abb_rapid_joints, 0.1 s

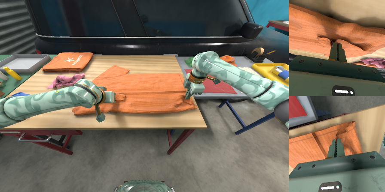R joints 83 43 -70 94 117 -120 -1, 553 -241 840, 0 0 -100, -100 0 0, 3. L joints 79 49 -77 130 74 -107 111, 519 185 858, 57 1 -82, 0 100 1, 4. Torso joints 219. Base. Head 0 49. Camera 198 0 1249, 66 0 -75, 0 -100 0
T_ROB_R: MoveAbsJ [83.3,43.1,-69.6,94.4,116.5,-120.0,-1.1], vmax, fine, tool0;
T_ROB_R: g_MoveTo 3.3;
T_ROB_L: MoveAbsJ [78.9,49.2,-76.6,129.8,74.1,-107.1,110.8], vmax, fine, tool0;
T_ROB_L: g_MoveTo 3.7;
Set_torso [218.9];
Set_base [0.0,0.0,0.0];
Set_head [0.0,48.7];

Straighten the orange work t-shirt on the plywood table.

T_ROB_R: MoveAbsJ [85.0,44.5,-70.0,96.2,119.2,-121.4,0.4], vmax, fine, tool0;
T_ROB_R: g_MoveTo 4.9;
T_ROB_L: MoveAbsJ [83.1,49.5,-75.1,128.4,85.0,-109.6,109.8], vmax, fine, tool0;
T_ROB_L: g_MoveTo 4.9;
Set_base [0.2,0.0,0.0];
Set_head [0.0,48.6];
